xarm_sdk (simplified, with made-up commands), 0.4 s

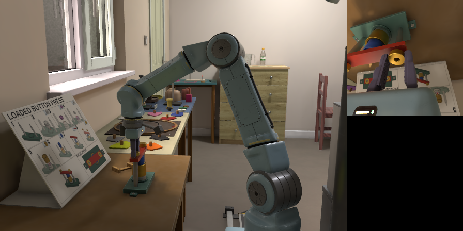R 486 -185 144, 0 0 -100, 3 100 0, 29. Camera 216 930 491, 12 -97 -19, -99 -12 -1
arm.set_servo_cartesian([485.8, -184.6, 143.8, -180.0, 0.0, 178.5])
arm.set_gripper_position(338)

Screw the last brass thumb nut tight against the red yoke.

arm.set_servo_cartesian([498.3, -190.7, 143.7, -180.4, 0.2, 128.0])
arm.set_gripper_position(260)
